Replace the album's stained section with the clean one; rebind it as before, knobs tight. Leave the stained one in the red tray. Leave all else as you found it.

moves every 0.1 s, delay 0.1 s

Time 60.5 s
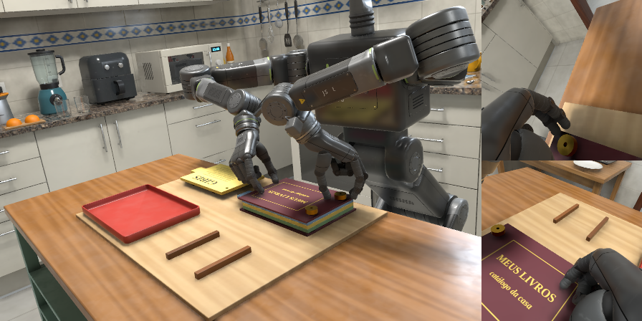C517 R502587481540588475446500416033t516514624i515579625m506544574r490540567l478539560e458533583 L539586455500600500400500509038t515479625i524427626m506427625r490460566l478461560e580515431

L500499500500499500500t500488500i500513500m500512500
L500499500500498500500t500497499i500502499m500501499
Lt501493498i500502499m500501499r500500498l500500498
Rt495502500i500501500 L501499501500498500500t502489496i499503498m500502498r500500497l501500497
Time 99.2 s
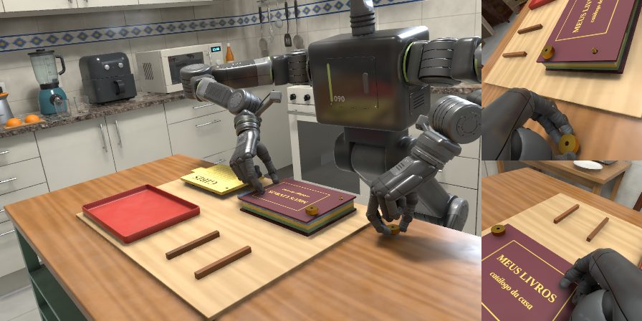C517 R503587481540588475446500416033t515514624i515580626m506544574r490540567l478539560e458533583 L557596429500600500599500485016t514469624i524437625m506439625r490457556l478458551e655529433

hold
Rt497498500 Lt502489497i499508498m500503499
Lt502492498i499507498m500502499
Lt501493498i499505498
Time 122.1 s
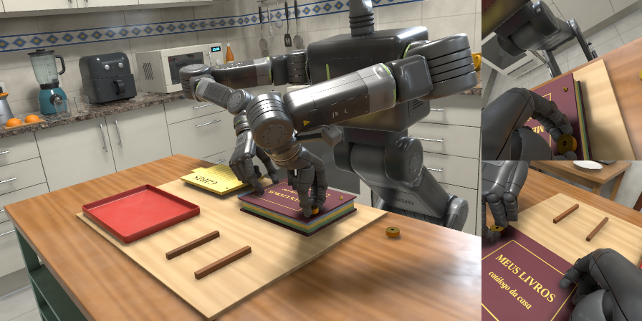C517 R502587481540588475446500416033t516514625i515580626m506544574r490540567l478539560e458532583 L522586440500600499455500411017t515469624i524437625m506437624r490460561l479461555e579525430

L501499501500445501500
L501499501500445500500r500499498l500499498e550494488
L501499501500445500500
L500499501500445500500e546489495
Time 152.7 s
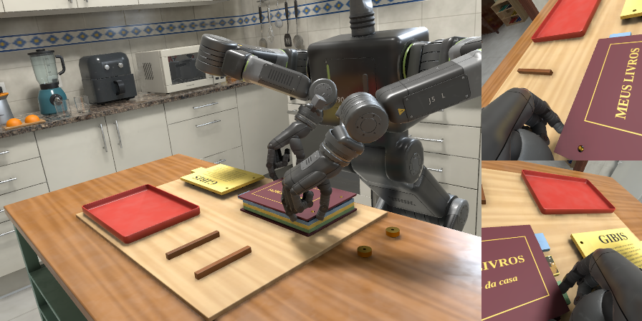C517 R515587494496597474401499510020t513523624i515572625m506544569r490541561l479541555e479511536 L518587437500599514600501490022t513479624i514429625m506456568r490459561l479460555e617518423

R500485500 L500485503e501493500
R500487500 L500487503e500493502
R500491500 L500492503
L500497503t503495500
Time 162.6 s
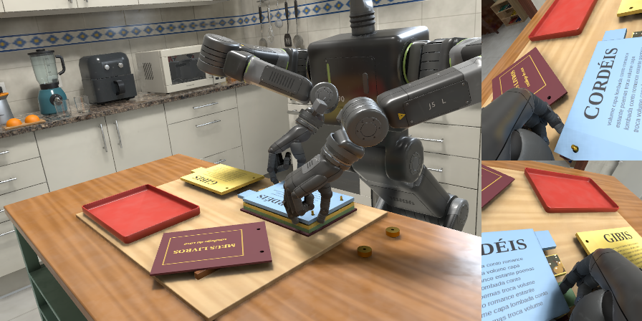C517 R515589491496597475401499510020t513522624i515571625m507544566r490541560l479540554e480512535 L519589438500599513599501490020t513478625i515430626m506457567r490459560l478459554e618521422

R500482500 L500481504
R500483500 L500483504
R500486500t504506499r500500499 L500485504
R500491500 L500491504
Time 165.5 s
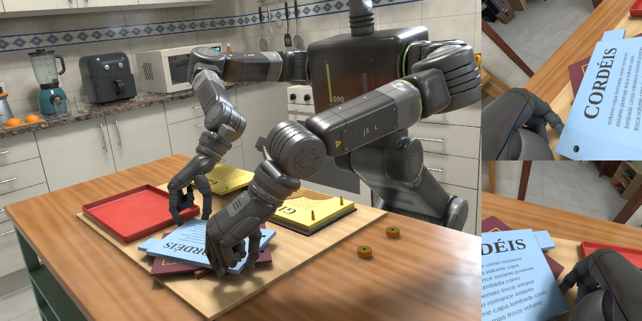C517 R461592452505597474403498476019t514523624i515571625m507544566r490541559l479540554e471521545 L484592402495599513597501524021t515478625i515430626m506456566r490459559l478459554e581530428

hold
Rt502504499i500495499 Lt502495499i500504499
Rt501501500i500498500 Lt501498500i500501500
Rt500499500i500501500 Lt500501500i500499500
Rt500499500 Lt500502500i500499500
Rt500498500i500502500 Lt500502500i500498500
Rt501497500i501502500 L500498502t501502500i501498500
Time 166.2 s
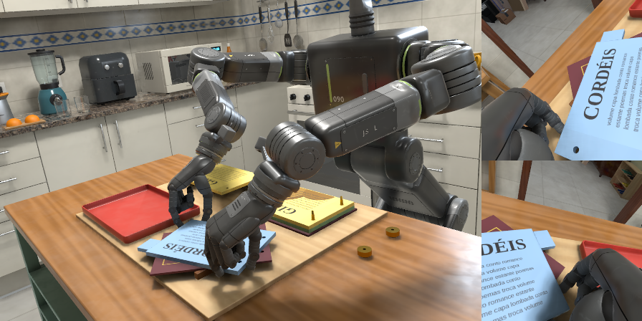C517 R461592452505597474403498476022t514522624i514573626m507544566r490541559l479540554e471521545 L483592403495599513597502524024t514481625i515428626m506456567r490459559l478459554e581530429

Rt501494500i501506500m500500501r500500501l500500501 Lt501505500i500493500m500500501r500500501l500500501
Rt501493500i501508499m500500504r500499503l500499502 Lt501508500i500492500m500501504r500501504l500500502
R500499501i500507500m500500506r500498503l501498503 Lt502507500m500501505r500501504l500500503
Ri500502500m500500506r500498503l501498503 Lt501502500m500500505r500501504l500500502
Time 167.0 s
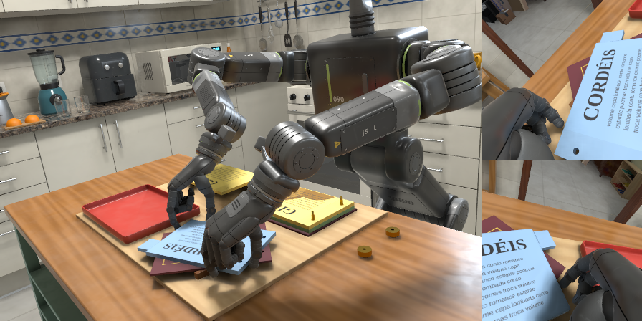C517 R461592451505597474403498476033t515514624i515581625m507544573r491540564l479538558e471521545 L483592403495599513597502524034t515487625i515420626m506457574r490460565l478459558e581530429

R502480502r500500502l500501501 L502481503
R511474509500502500500 L508474509500502500500
R522474517500504501500 L516473517500505500500l500501501
R534483525501506502500 L527482526500507500500e531482491
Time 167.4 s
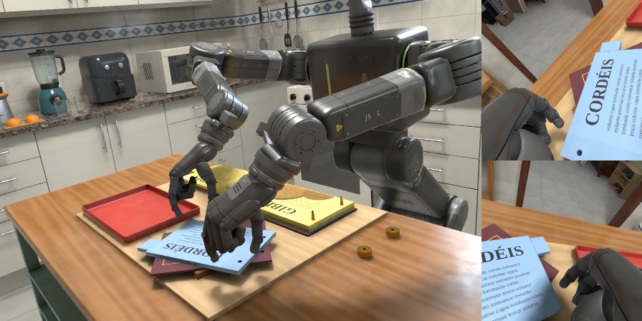C517 R465583455503597474402498479033t515514624i515580625m507544574r491540566l479539559e471514547 L486583406496599513598502521033t515487625i515420626m506457574r490460566l479460559e586524427

R543493531501507502500 L535492534500509500500e537486490
R546499533502508502500 L538499537500510499500e538491492
R546500533502509502500 L537500537501511499500e535495494
R546500533502509502500 L537499538501511500500
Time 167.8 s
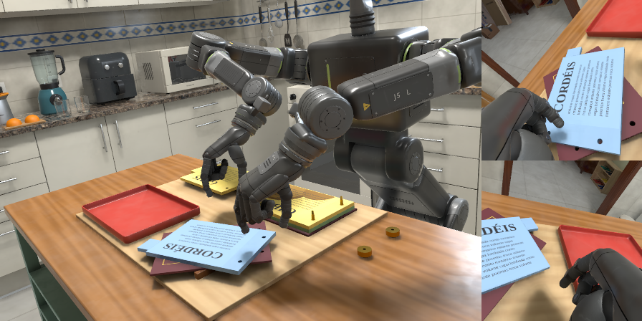C517 R483581468497597476401495490033t515514624i515580625m507544574r491540566l479539559e473509547 L501581421498599513600502507033t515487625i515420626m506457574r490460566l478460559e603519423

R546501534502508502500 L538500538501511499500
R547499534501508502500e515494483 L536500537500510499500
R545499534501508502500e517496480 L531502532500509499500
R544501533502508501500e519499477 L521508522500506500500
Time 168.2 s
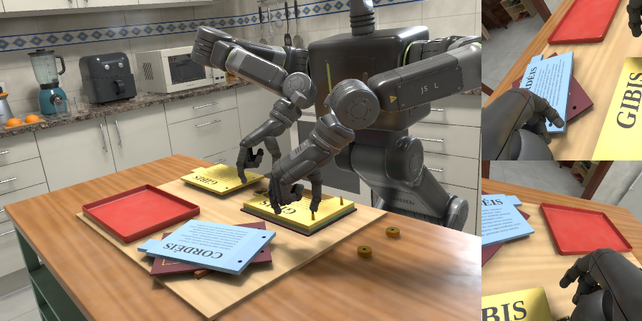C517 R503581482491597477400491502033t515514624i515580625m507544574r491540566l479539559e478507540 L516582436500599513600501492033t515487625i515420626m506457574r490460566l478460559e617518423

R540504529502508501500e521497476 L510513510501503500500
R528508520501506501500e522492479 L502508504
R515511511e515496486 L500502502
R506508506501501500500
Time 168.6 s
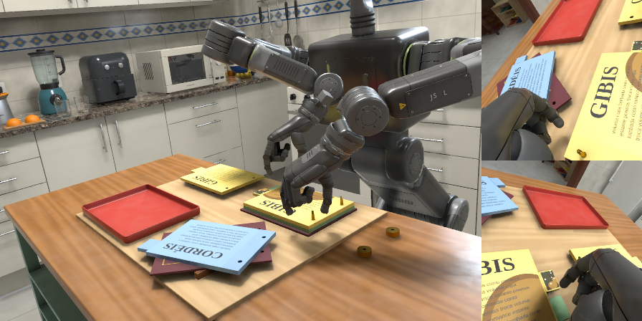C517 R514584491487597479401489510033t515514624i515580625m507544574r491540566l479539559e486505532 L519585438500599514599502490033t515487625i515420626m506457574r490460566l478461559e618520422

hold
hold
hold
R500508501 L500507501
R500516501e496519496 L500515500499500499500
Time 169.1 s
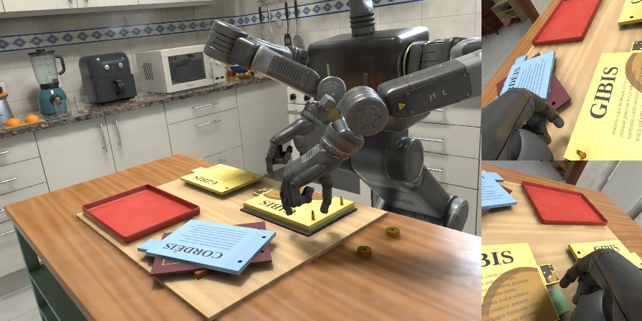C517 R515585491488597480401489510033t515514624i515580625m507544574r491540566l479539559e486506531 L519586438500599514599502490033t515487625i515420626m506457574r490460566l478461559e618521422

R500518501e494526496 L500517501e496504499
R500514501e495521497 L500514501500500500500e496502500
R500508501 L500507501e498501500
Le499501500
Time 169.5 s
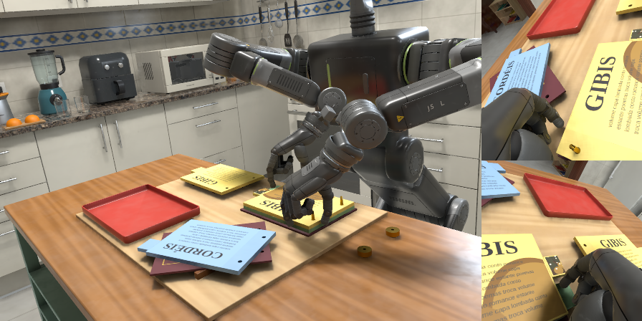C517 R515592491488597481401490510033t515514624i515580625m507544574r491540566l479539559e485514529 L519593438501599514599500490033t515487625i515420626m506457574r490460566l478461559e616522422

hold
Ri500499500
hold
hold
Rt500505500i500494500 Lt500495500i500506500
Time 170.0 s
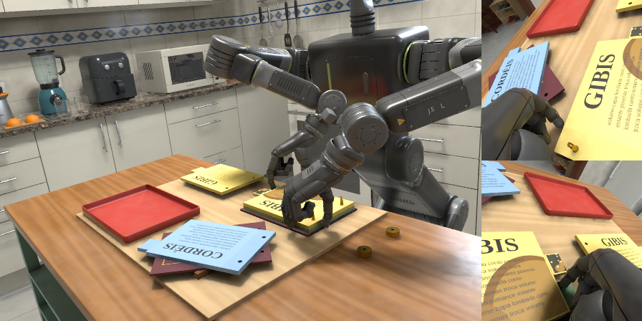C517 R515593491488597480401489510033t515514624i515581625m507544574r491540566l479539559e485514529 L519593438501599514599501490033t515486625i515420626m506457574r490460566l478461559e616522422

Rt500511500i500489500 Lt500489500i500512500
Rt500511500i500488500 Lt500488500i500512500
Rt500503501i500491500 Lt500494500i500507500
Rt501501500i501498499m500500499r499501499l500500499 Lt501499499i501504499
Rt501502499i501497499m500500497r500500497l500500497 L500499502t501497498i501506498m500500497r500499498l501500498
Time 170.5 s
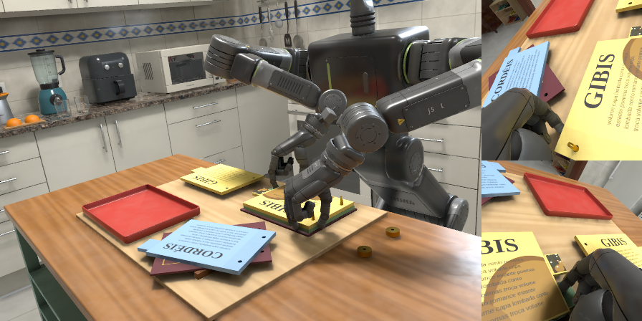C517 R515592491487597480401489510024t514520625i515574626m507544574r491540566l479539559e485514529 L519593438501599514599501490021t514478625i515429626m506457574r490460566l478461559e616522422

Rt502507499i501493499r500500497 Lr500500497
Rt501507499m500500497r500500497 Lt501493499i500507499m500500497r500500497l501500497
Rm500500497r500500497l501501498 Lm500500497r500500497
Rm500500497l501501498 Lm500500497r500500497l500500498
Rm500500497r500501498l500501498 Lt502494500m500500497l500499498
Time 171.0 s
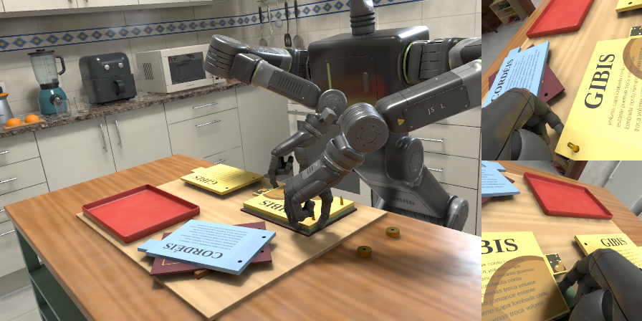C517 R515592491487597481401489510022t514522624i515574626m507544570r490540562l479540556e485514529 L519593438501599514599501490019t514478624i514431625m506457569r490460562l479460556e616522422

R500497500499500498500m500500497 L500495502500500501500r500499498
R500490499499500497500 L501489503500500502500
R500483499499500497500t502505499r500501499l500500499 L501482504500500502500
R500478500e499483507 L500478504
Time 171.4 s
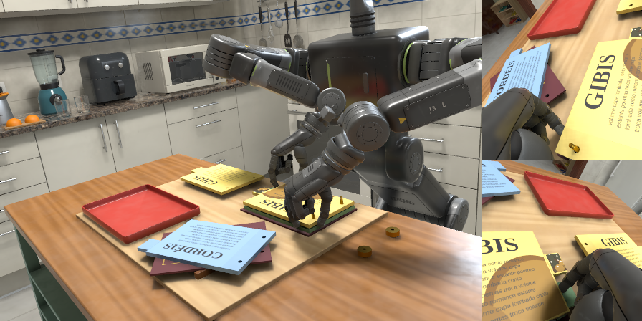C517 R515590491490598480401492510021t513522624i515573625m507544566r490541560l478541554e483512531 L519590438499599514599502490019t513478625i514431626m506457567r490459560l479459554e618522422

R500478500e504475506 L500478504
R500480499e507476504 L500480503
R500486499 L499485503
R500492499t504505500
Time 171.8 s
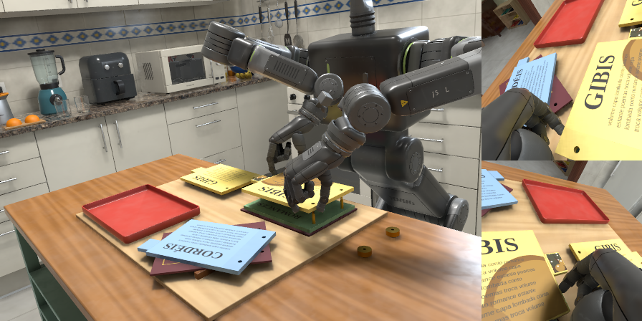C517 R515582491491598480401492510021t513522624i515573625m507544566r490541559l478541553e485504533 L519582438498599514599503490019t513478625i514431626m506457567r490459560l479459554e620519423

Lt504494499m500499499r500499499l500500499
hold
L500498503
B500500497
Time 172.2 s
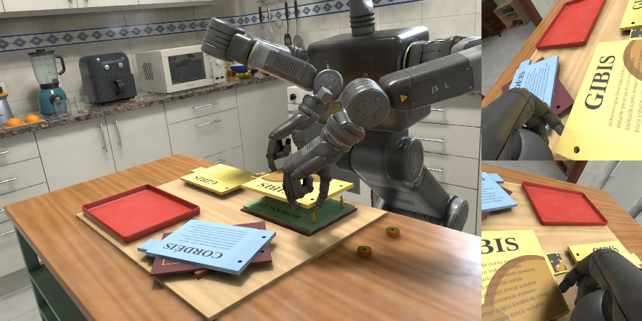C517 R515582491491598480401493510021t513522624i515573626m507544566r490541559l478541553e485504533 L519582438499599514599503490020t514478625i514432626m506456566r490458559l478459553e619519423

B500500487
B500499473
B500499459
B499498447
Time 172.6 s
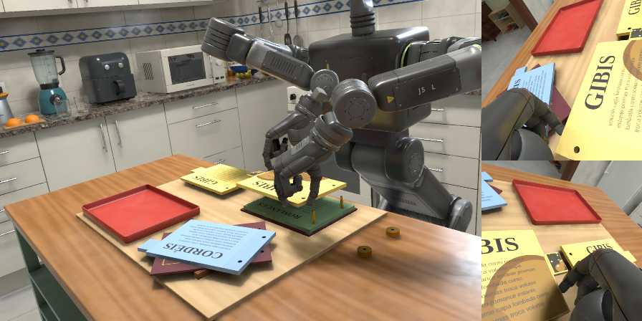C517 R510582496489598481402493517021t513522624i515573626m507544566r490541559l478541553e484504541 L511582443500599514598503482020t514478625i514432626m506456566r490458559l478459553e610519421

B499498438
B499498432
Rt505505499 B499498428
B499498426
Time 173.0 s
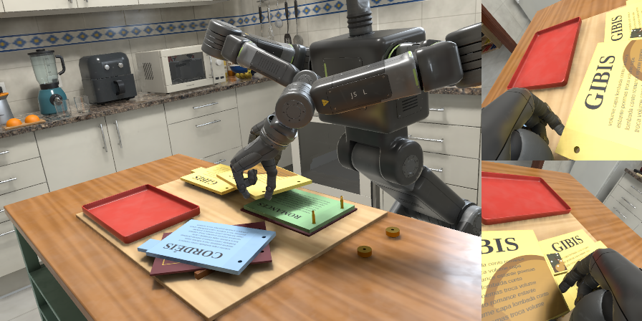C517 R501582514486598484407493537021t513522624i515573626m507544566r490541559l478541553e483504563 L490582461502599514593503463020t514478625i514432626m506456566r490458559l478459553e583519419

B500499429
B500499435
B499498443
B499498453
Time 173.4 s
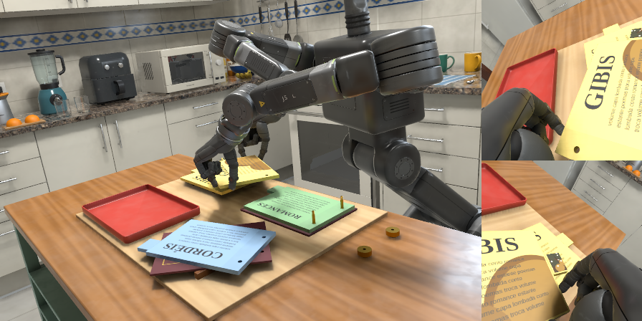C517 R494582531483598487416493554021t514522624i515573626m507544566r490541559l478541553e487504583 L474582482505599513584503445020t514478625i514432626m506456566r490458559l478459553e556519423

B500499465
B500500480
hold
hold
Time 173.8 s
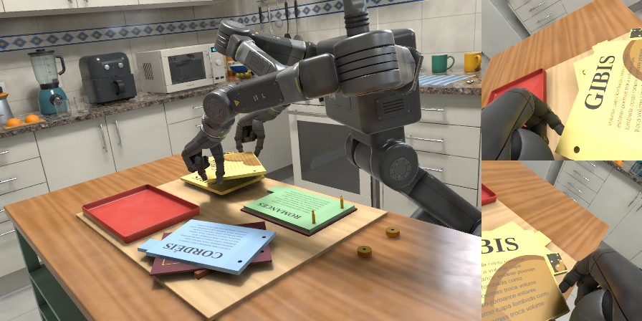C517 R493582538482598488420493560021t514522624i515573626m507544566r490541559l478541553e490504590 L469582491506599512579503439020t514478625i514432626m506456566r490458559l478459553e547519425

hold
hold
hold
R490498497500498500500 L496498499501498500500
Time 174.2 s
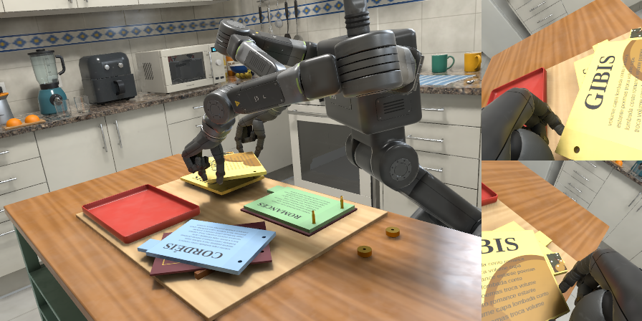C517 R493582538482598488420493560021t514522624i515573626m507544566r490541559l478541553e490504590 L469582490506599512580503440020t514478625i514432626m506456566r490458559l478459553e547519425

R480498494500496500500 L490498493501496500500
R468497490499493501500 L483498487500493500500
R459497487499490501500 L477498483500490500500
R452497485499488500500 L473498481500488501500
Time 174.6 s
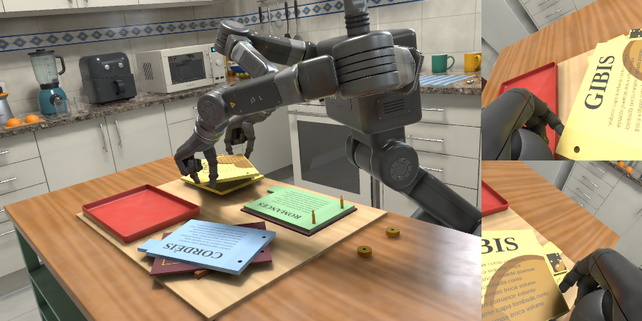C517 R481582534483598487415492552021t514522624i515573626m507544566r490541559l478541553e489504594 L462582484505599513585503448020t514478624i514432626m506456566r490458559l478459553e546520426

R450497484499488500500 L473498481500488501500
R450497483499488501500 L473498481501488500500e491497506
R450497482499488501500 L473498480501488500500
R451497482499488501500 L473497481500488501500
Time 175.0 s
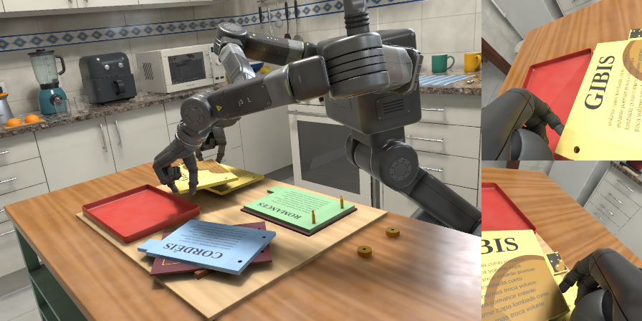C517 R463582528486598485408493539021t514522624i515573626m507544566r490541559l478541553e488505598 L452582476503599514592503461020t514478624i514432626m506456566r490458559l478459553e543520427

R450496481499488501500 L473498482500488501500
R451496481500488501500 L472497483500488500500
R450497480499488501500 L472497483500488500500
R450497480499488501500 L473498484500488501500e483499513
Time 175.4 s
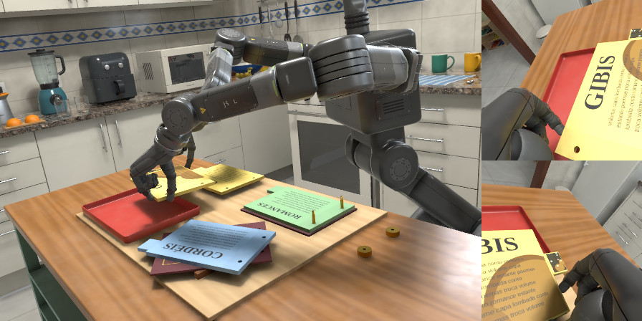C517 R442581520489598483403493522021t514522624i515573626m507544566r490541559l478541553e486510597 L440582467501599515597503478020t514478624i514432626m506456566r490458559l478459553e537520431

R452498480499488501500 L473499485500489501500e484500514
R458504482499489501500 L476504487500490501500
R465512484499491501500 L480512490500491501500
R480519490499494501500 L488519495500494501500
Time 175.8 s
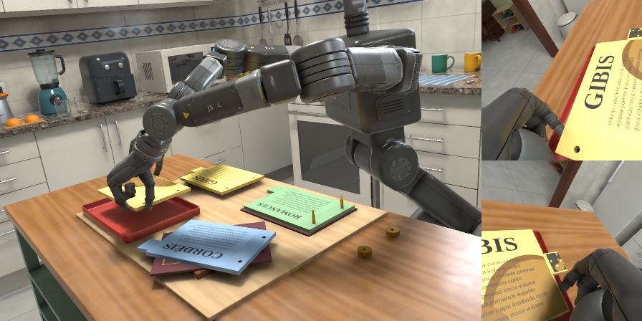C517 R421584512492598481400493505021t514522624i515573626m507544566r490541559l478541553e486520589 L428585459498599515600503494020t514478624i514432626m506456566r490458559l478459553e529522437

R493522495 L495521500
R501518499 L500518503
R502512501 L501512503
R502505501 L501505502
